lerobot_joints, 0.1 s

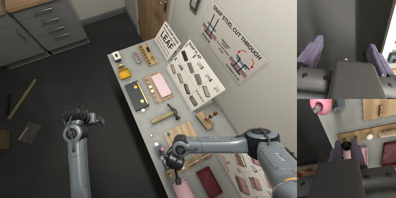R joints 29 33 -94 103 -61 -51 134, 153 -125 144, -10 -2 -99, 23 -97 -1, 20. L joints -2 -1 3 102 -2 -100 -1, 420 260 264, 0 0 -100, 0 -100 0, 94. Torso joints 756. Base. Camera 215 -9 1043, 36 -6 -93, -17 -99 0
{"right_j1.pos": 29.1, "right_j2.pos": 33.5, "right_j3.pos": -93.7, "right_j4.pos": 103.0, "right_j5.pos": -60.6, "right_j6.pos": -51.4, "right_j7.pos": 133.8, "right_grip.pos": 21, "left_j1.pos": -2.0, "left_j2.pos": -0.6, "left_j3.pos": 3.0, "left_j4.pos": 102.3, "left_j5.pos": -2.3, "left_j6.pos": -100.2, "left_j7.pos": -0.7, "left_grip.pos": 100, "t1.pos": 756.0, "forward.pos": 0.0, "left.pos": 0.0, "turn_left.pos": 0.0}

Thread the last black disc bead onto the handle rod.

{"right_j1.pos": 33.3, "right_j2.pos": 32.5, "right_j3.pos": -91.4, "right_j4.pos": 109.8, "right_j5.pos": -75.6, "right_j6.pos": -50.1, "right_j7.pos": 149.5, "right_grip.pos": 0, "left_j1.pos": -1.9, "left_j2.pos": -0.5, "left_j3.pos": 2.9, "left_j4.pos": 102.3, "left_j5.pos": -2.3, "left_j6.pos": -100.3, "left_j7.pos": -0.7, "left_grip.pos": 100, "t1.pos": 755.7, "forward.pos": -0.1, "left.pos": -0.1, "turn_left.pos": 0.0}
